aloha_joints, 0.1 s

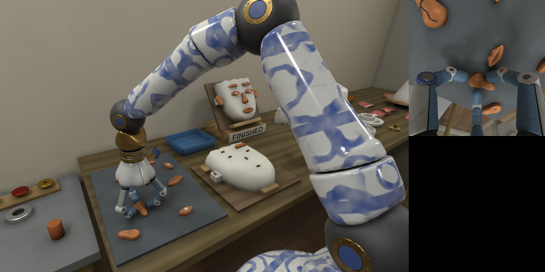R joints 12 36 35 103 -26 50 -140, 508 121 2, -1 1 -100, -100 7 1, 36, tips 0 -26 133, 22 13 133, -22 13 132. Torso joints 542. Base. Camera 43 309 431, 68 -60 -42, -66 -75 1
[0.203, 0.632, 0.613, 1.792, -0.453, 0.866, -2.451, 0.25, 0.000, -0.026, 0.133, 0.022, 0.013, 0.133, -0.022, 0.013, 0.132, 0.542, 0.000, 0.000, 0.000]

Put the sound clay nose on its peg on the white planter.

[0.199, 0.643, 0.605, 1.799, -0.463, 0.847, -2.443, 0.26, 0.000, -0.027, 0.133, 0.022, 0.013, 0.133, -0.022, 0.013, 0.132, 0.542, 0.000, 0.000, 0.000]
